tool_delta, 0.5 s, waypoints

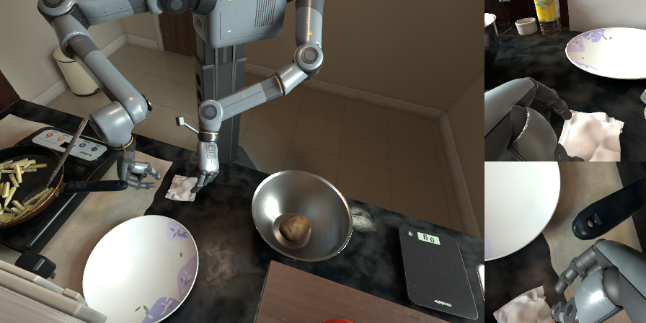R -213 641 434, 64 74 19, -69 67 -27, 4, tips 17 32 123, 25 60 125, 6 44 75, -13 41 66. L -106 689 467, -45 88 -18, -47 -5 88, 34, tips 17 -11 124, 27 -79 125, 6 -44 73, -13 -41 65. Camera 1577, 6 78 63, 100 -7 0

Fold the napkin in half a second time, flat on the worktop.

R500500500500500500499t500500500i500500500r500500500 L494485455500500500508t500504500i501494500m500500502r500500500
